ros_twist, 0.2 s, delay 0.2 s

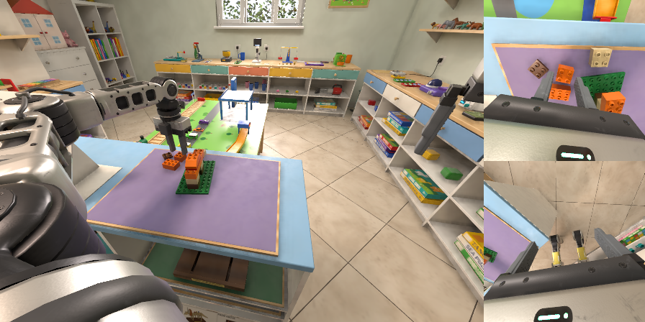R 462 -55 263, 0 0 -100, 0 -100 0, 110. L 389 590 51, 0 0 -100, 31 -95 0, 40. Base. Head 40 36. Camera 107 57 407, 62 52 -59, 65 -76 0

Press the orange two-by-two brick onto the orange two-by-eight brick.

right_twist: {linear: {x: 0.000, y: 0.000, z: 0.000}, angular: {x: 0.00, y: 0.00, z: 0.00}}
right_gripper: {position: 0.110}
left_twist: {linear: {x: 0.001, y: 0.000, z: -0.086}, angular: {x: 0.00, y: 0.00, z: -0.05}}
left_gripper: {position: 0.040}
cmd_vel: {linear: {x: 0.000, y: 0.000}, angular: {z: 0.00}}
head: {pan: 0.00, tilt: 0.00}
